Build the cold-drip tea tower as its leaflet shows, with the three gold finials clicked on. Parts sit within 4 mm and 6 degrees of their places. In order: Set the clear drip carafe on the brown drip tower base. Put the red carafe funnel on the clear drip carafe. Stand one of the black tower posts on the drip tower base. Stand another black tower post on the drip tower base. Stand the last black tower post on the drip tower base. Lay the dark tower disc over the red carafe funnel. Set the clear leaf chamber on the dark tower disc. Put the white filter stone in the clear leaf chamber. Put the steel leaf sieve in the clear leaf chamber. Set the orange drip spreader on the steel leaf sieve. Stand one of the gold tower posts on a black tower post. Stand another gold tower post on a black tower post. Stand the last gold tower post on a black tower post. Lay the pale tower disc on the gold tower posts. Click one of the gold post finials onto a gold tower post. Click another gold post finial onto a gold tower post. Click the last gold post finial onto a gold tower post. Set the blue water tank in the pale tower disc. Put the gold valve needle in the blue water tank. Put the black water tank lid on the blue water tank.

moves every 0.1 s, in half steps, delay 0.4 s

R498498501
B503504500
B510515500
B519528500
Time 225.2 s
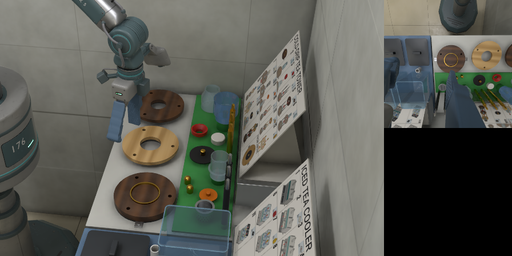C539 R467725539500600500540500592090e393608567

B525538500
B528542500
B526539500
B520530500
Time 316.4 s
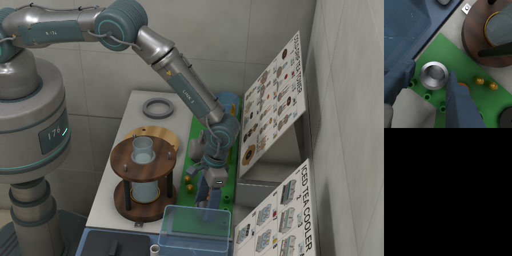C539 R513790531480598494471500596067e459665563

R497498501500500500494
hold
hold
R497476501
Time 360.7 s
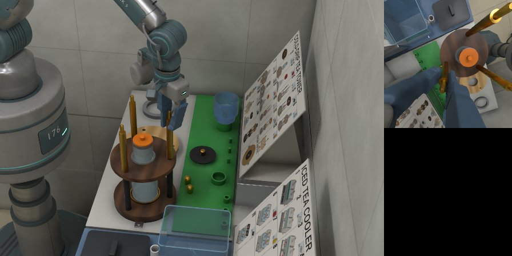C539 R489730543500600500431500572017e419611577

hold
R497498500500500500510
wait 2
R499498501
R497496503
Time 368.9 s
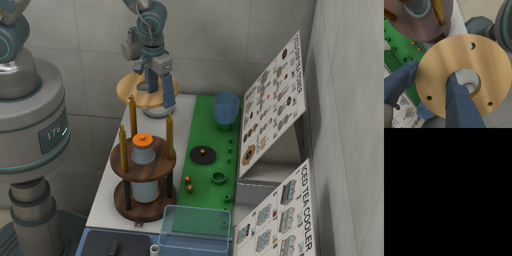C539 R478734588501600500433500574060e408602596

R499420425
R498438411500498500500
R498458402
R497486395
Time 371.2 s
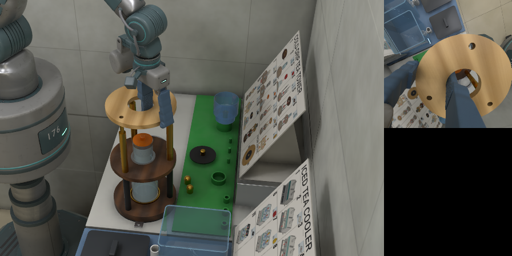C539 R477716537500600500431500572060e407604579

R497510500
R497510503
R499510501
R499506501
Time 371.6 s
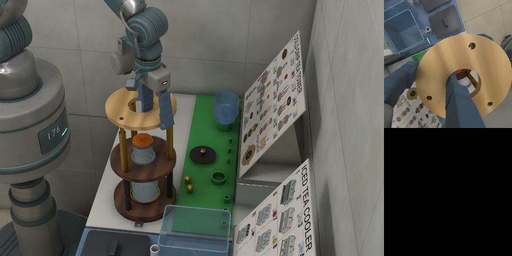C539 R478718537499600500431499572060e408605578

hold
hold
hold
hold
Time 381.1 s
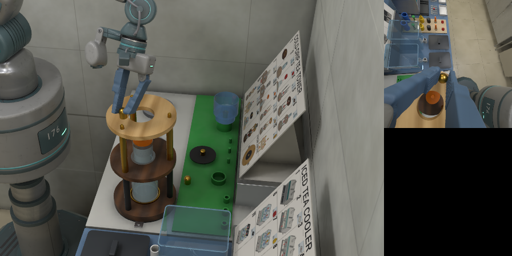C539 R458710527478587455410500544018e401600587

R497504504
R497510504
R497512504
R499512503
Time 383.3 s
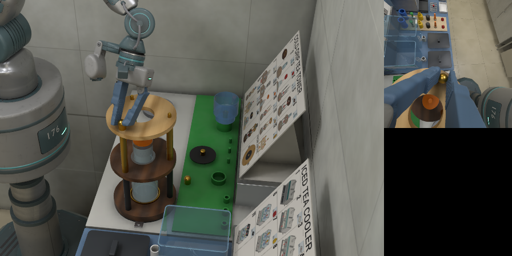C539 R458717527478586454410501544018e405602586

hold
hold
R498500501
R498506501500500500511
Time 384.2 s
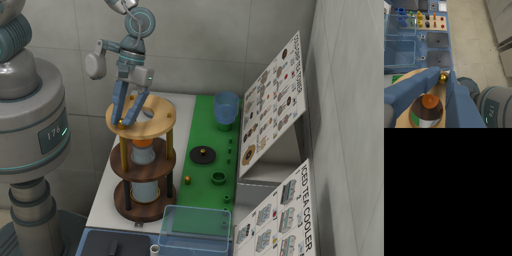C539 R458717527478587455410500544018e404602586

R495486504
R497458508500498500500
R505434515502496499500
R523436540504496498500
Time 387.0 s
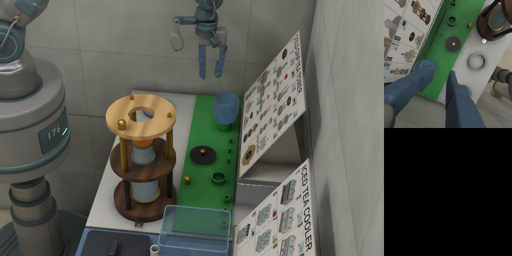C539 R518743623500599486400499492029e441626616

R544562576510490500500
R543566573510490500500
R541570569508490500500
R533580554506492499500
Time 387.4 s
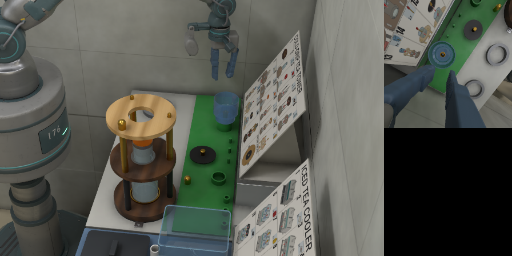C539 R528755640500600493402499482029e451640623

R520588536
R508578517504498499500
R501560504
R499530498
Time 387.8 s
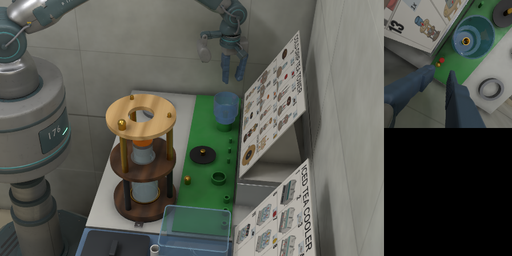C539 R537770655499600498403499476029e459658630

R497510497501500498500
hold
hold
hold
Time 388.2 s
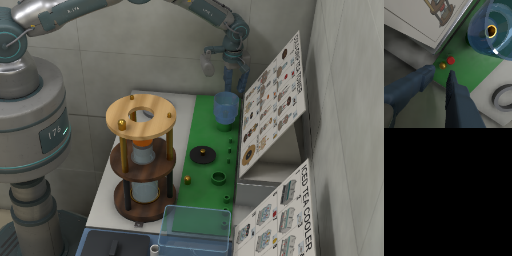C539 R539784657499600500403499475029e462668632

R501516498
R503534497501502498500
R503540497
R501532498
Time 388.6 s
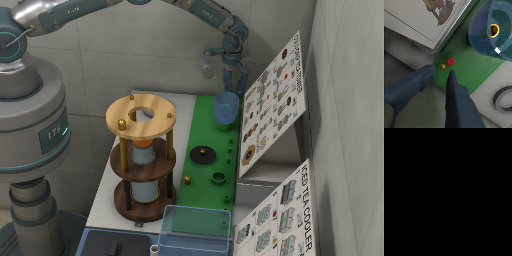C539 R539784657500600500403500475029e462668632

R500526500
R500520500
R500510500
hold
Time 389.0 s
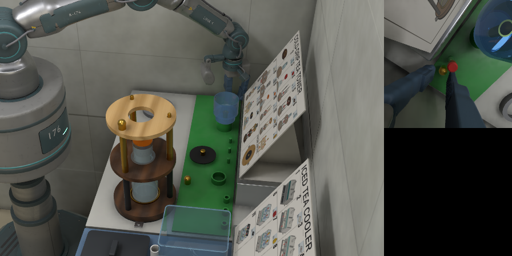C539 R540792657500600500403500476029e464674632

R498496500
R498496500500500500471
hold
hold
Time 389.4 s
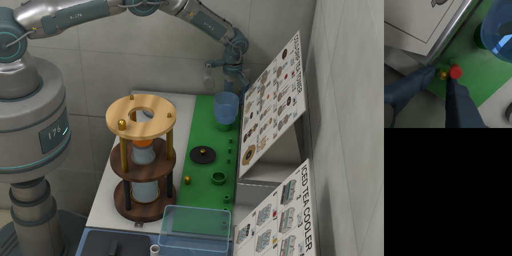C539 R540795657500600500403500476029e465677632

hold
hold
hold
hold
hold
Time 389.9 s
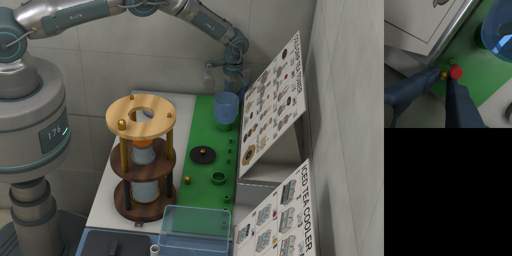C539 R540795657500600500403500476019e465678632

R496472499
R498444500
R498414500
R497398497
R495386495
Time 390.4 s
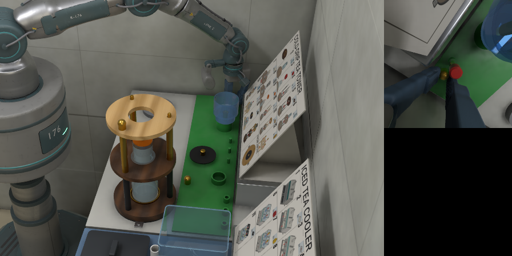C539 R540794657500600500403500476019e464676632

R488388489500502500500
R471400468500510500500
R454414445500516502500
R442424430500520502500
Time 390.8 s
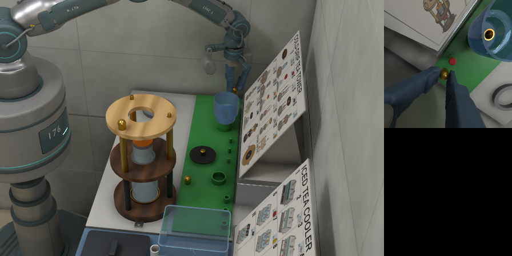C539 R540773657501600500403501476019e461662631

R439430425500524502500
R438432426500528502500
R437434425500530502500
R436436425500530502500
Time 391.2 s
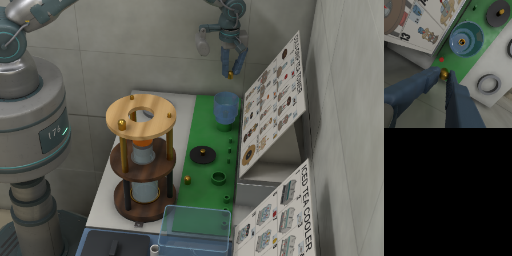C539 R532755647501600500401501485019e452642624

R436436422498532502500
R435436422498534502500
R436438423498534500500
R435440423500534500500
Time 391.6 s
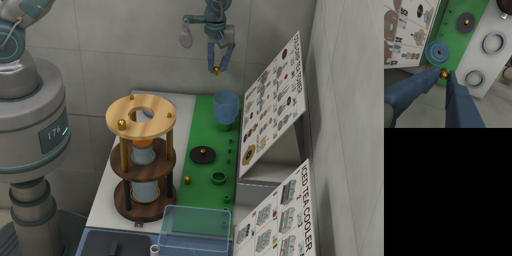C539 R519741631501600501400501506019e440625615

R435442419500536502500
R434444418499536503500
R434444419499536503500
R433446419498536501500
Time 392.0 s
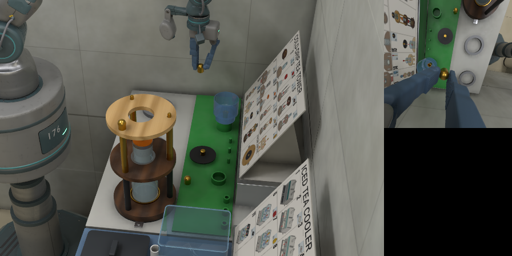C539 R506729615501600500405501530019e426612607

R434448418498534501500
R433450417499532503500
R432454416500532503500
R429460413498530501500
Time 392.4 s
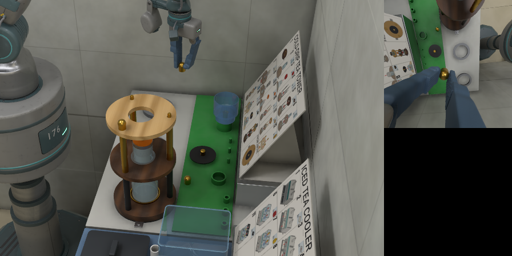C539 R492717598501600501416501554019e411603600

R430466412499528501500
R430480412499524501500
R432498416499520502500
R451522440499516502500
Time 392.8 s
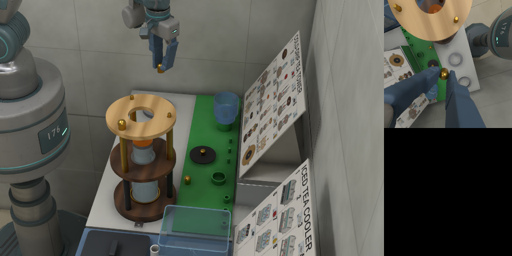C539 R478708581501600501431500572019e396598596

R471538465497512500500
R490530486
R495510497
R497498501
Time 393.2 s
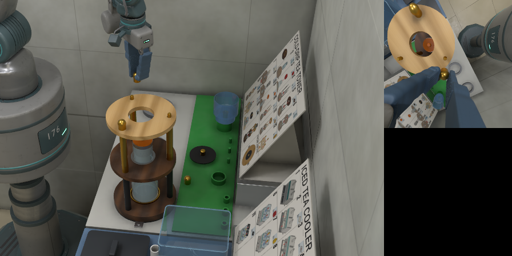C539 R464709564501600501443499582019e388596594

hold
hold
hold
hold
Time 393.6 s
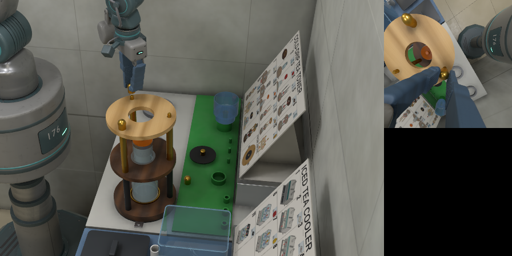C539 R464712563501600500444500583019e389597593

R499498502
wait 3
R499504502
R497508501
R497510501
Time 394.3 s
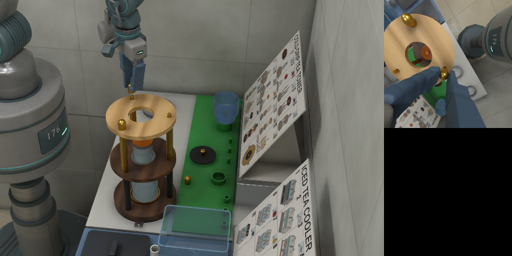C539 R464712563501600500444500583019e389597593

R497508501
R497510501
R497510501
R499512502
R499514502
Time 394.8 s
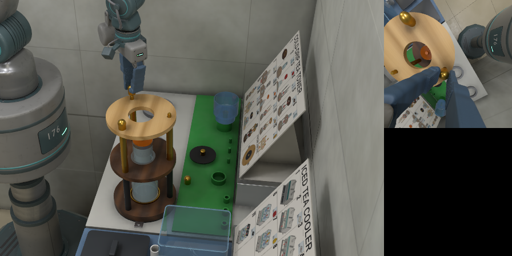C539 R464714563501600500444500583019e390597592

R497516501
R497516501
R497520501
R499526502
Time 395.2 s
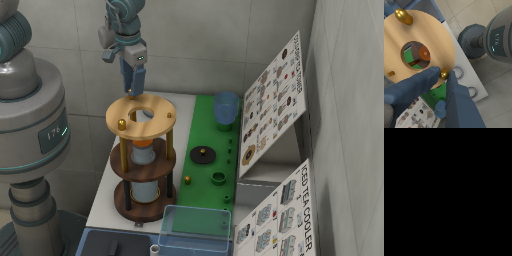C539 R464717563501600500444500583019e392597592

R499528502
hold
hold
R497520501504500501500
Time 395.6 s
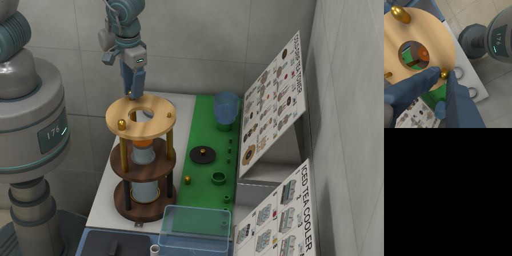C539 R464718563501600499444501583019e393598591

R497512501
R497500501
R497490501
R497488501500500500500
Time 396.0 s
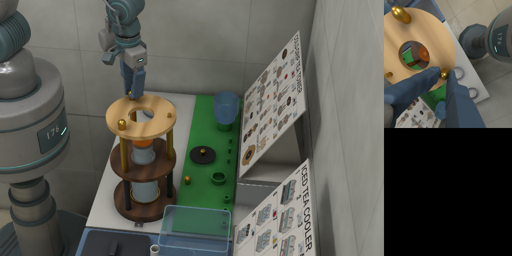C539 R464718563501600499444501583019e393598591

R496490502
hold
hold
hold
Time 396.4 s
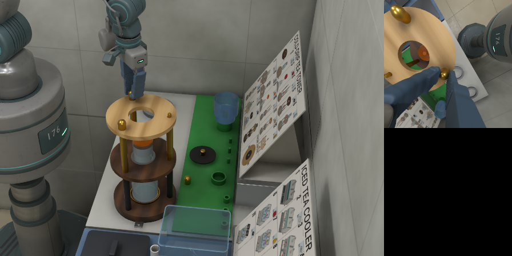C539 R464717563500600501444499583019e392598592

R497500501
R497506501498500499510
hold
R499500502500500500500
hold
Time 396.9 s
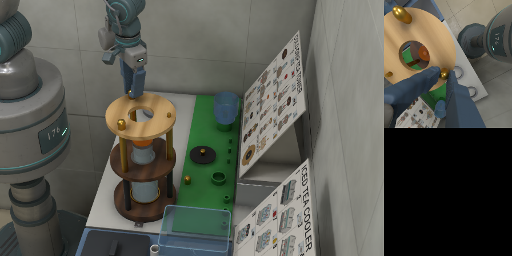C539 R464717563501600501444500583019e392597592

hold
R496494502
R497484505
R502456504499498502500
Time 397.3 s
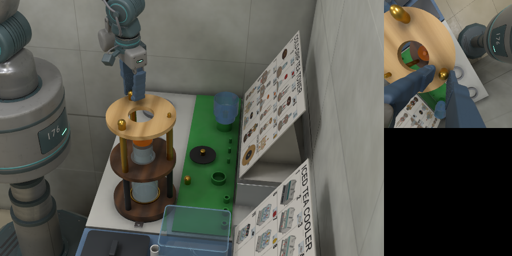C539 R464718563501600501444500583029e393598591

R515432503498498503500
R547436506495494507500
R579462508493490510500
R599504509491488513500
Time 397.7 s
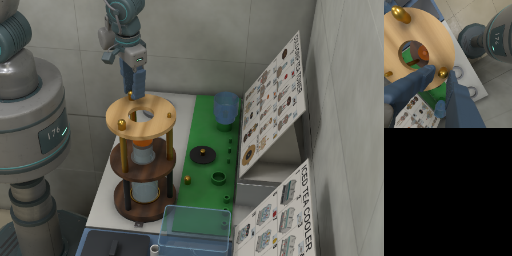C539 R464712563500600500444500583029e391597592

R600538507489488514503
R586564506489486514500
R573578502487484513504
R555590500485484514500
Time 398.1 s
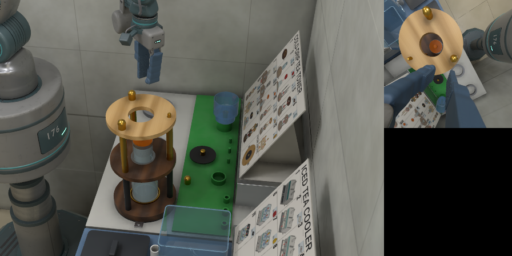C539 R479706565494600495439500579029e401600592

R544600497485484513500
R532606492485482513500
R521608490484482513500
R512610489484484512500
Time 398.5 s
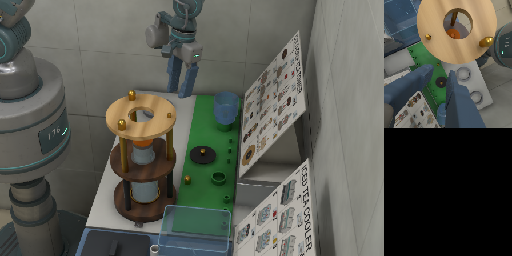C539 R495722565483597485431499572033e425612590

R504610489485486510500
R497610487486486509500
R490610487488486507500
R488608487489488505500
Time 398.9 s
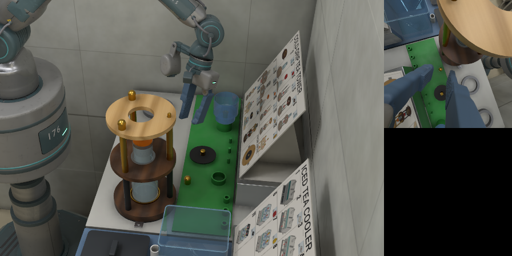C539 R501748563475592470422499563033e443626591

R486604487491492504500
R488586493495496503500
R492564498
R497532499
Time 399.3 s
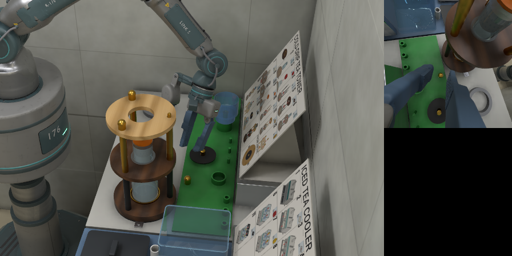C539 R500769561473588461417499556033e455641592

hold
hold
hold
hold
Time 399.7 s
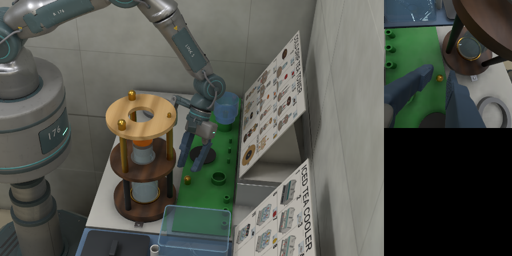C539 R499783560472586458417499555033e461652592

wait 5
R497516499
R497534499499498498500
R499542498
R499534498
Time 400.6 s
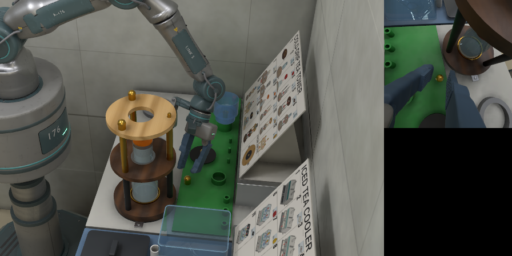C539 R499783560472587459416499555033e460651592

R499526498
R502520496
hold
R499502498
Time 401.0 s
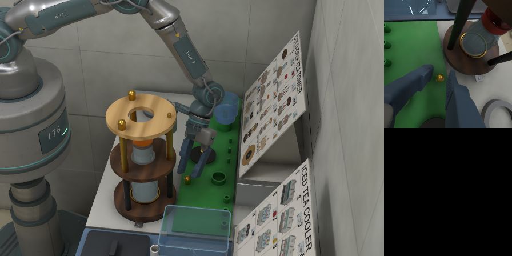C539 R499790560473586458416500554033e463657592

hold
R497498499502500499467
hold
hold
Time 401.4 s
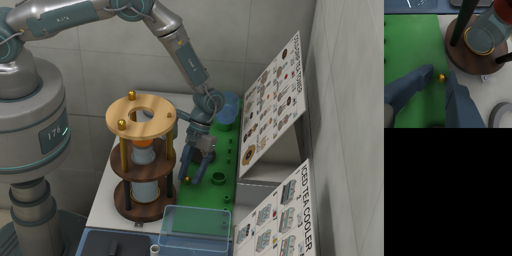C539 R500794559473586458416500554033e464660592

hold
hold
hold
hold
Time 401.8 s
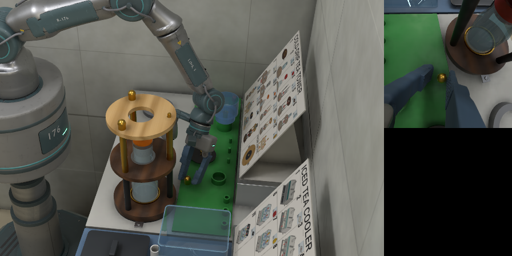C539 R500794559473587458416500554023e464660592

hold
R500470500
R502440503499502498500
R506416506499504498500
R508406505500504500500
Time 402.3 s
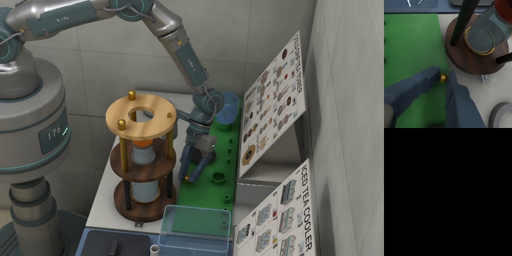C539 R500794559473587458416500554019e464660592

R509394503501506502500
R507388503499506503500
R506386501498508501500
R503386501500508500500
